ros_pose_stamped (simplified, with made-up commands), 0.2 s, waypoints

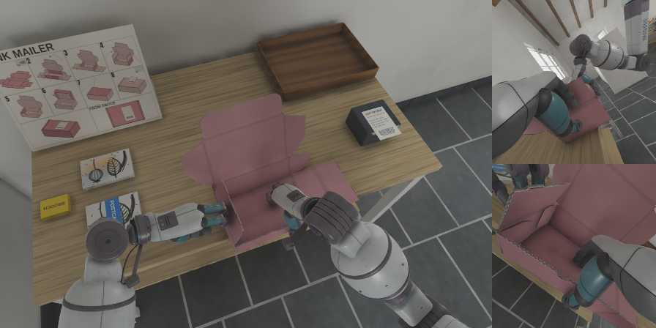R 581 -77 825, -5 -1 -100, 99 13 -5, 80, tips 21 8 153, 30 112 154, 6 106 154. L 597 117 892, 5 -57 -82, -3 82 -58, 34, tips 21 -31 153, 30 -85 155, 6 -85 154. Base. Camera 329 132 1658, 47 -17 -87, -33 -94 1
right_pose: {position: {x: 0.5812, y: -0.0771, z: 0.8247}, orientation: {x: -0.659, y: -0.752, z: 0.018, w: 0.015}}
right_gripper: {position: 0.0803}
right_thumb: {thumb_x: 0.0213, thumb_y: 0.0084, thumb_z: 0.1530}
right_index: {index_x: 0.0302, index_y: 0.1120, index_z: 0.1543}
right_middle: {middle_x: 0.0059, middle_y: 0.1062, middle_z: 0.1539}
left_pose: {position: {x: 0.5974, y: 0.1166, z: 0.8920}, orientation: {x: -0.023, y: 0.953, z: -0.302, w: 0.020}}
left_gripper: {position: 0.0338}
left_thumb: {thumb_x: 0.0211, thumb_y: -0.0308, thumb_z: 0.1529}
left_index: {index_x: 0.0295, index_y: -0.0851, index_z: 0.1546}
left_middle: {middle_x: 0.0060, middle_y: -0.0850, middle_z: 0.1540}
base: {forward: 0.0000, left: 0.0000, turn_left: 0.000}

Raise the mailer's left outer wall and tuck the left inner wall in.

right_pose: {position: {x: 0.5791, y: -0.0782, z: 0.8105}, orientation: {x: -0.657, y: -0.752, z: 0.044, w: 0.033}}
right_gripper: {position: 0.0767}
right_thumb: {thumb_x: 0.0212, thumb_y: 0.0113, thumb_z: 0.1533}
right_index: {index_x: 0.0301, index_y: 0.1050, index_z: 0.1549}
right_middle: {middle_x: 0.0058, middle_y: 0.1075, middle_z: 0.1547}
left_pose: {position: {x: 0.6017, y: 0.0926, z: 0.9020}, orientation: {x: -0.017, y: 0.951, z: -0.305, w: 0.038}}
left_gripper: {position: 0.0340}
left_thumb: {thumb_x: 0.0210, thumb_y: -0.0308, thumb_z: 0.1529}
left_middle: {middle_x: 0.0058, middle_y: -0.0856, middle_z: 0.1546}
base: {forward: 0.0008, left: -0.0004, turn_left: -0.001}
